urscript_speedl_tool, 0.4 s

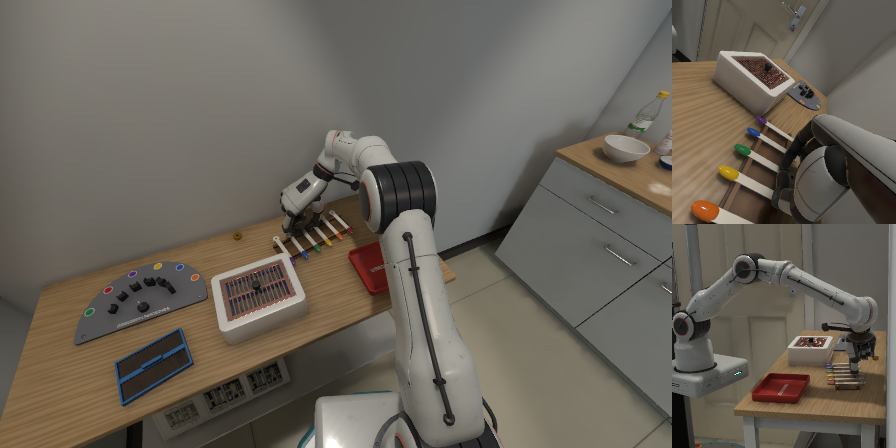R -104 658 618, -5 100 -3, -86 -6 -51, 0, tips 24 52 155, 26 80 157, 9 63 90, -14 59 80, -31 59 73. Base. Camera 671, 0 71 71, 100 0 0

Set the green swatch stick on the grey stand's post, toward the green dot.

speedl(in_tool([0.002, 0.007, -0.073, 0.00, 0.00, 0.05]), a=5)
rq_move(255)
set_thumb([0.000, 0.000, 0.000])
set_index([0.000, 0.000, 0.000])
set_middle([0.000, 0.002, -0.002])
set_ring([-0.002, 0.004, -0.002])
set_little([0.000, 0.000, 0.000])
set_base([0.000, 0.000, 0.000])
